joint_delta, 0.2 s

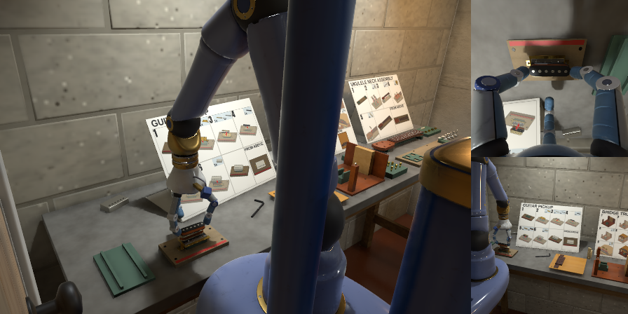R joints -30 11 -19 131 6 39 -56, 379 71 69, -1 0 -100, 46 89 0, 70, tips 0 -45 146, 38 23 146, -34 19 146. Torso joints 527. Base. Camera -266 368 529, 77 -52 -38, -55 -83 2

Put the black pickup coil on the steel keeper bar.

R506505502511501489485485t500504500i497495499m500500500 B500500500
